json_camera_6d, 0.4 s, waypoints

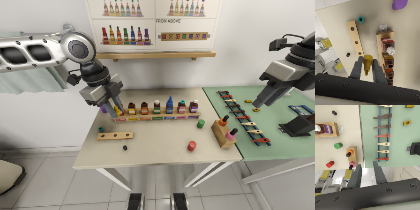R 318 -8 315, 0 70 71, 98 -15 15, 30. L -146 23 377, 15 75 65, 36 -65 67, 25. Base. Head 0 45. Camera 388, 0 -71 -71
{"right": {"position": [0.318, -0.008, 0.315], "rotation": [-0.217, -0.695, 0.686, 0.976, -0.152, 0.155], "gripper": 0.030}, "left": {"position": [-0.146, 0.023, 0.377], "rotation": [-0.919, -0.133, 0.372, 0.364, -0.651, 0.667], "gripper": 0.025}, "base": [0.000, 0.000, 0.000], "head": [-0.003, 0.785]}

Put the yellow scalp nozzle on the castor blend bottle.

{"right": {"position": [0.318, -0.008, 0.315], "rotation": [-0.217, -0.695, 0.686, 0.976, -0.151, 0.156], "gripper": 0.030}, "left": {"position": [-0.103, -0.023, 0.412], "rotation": [-0.998, 0.061, 0.031, -0.021, -0.705, 0.709], "gripper": 0.000}, "base": [0.000, 0.000, 0.000], "head": [-0.004, 0.785]}
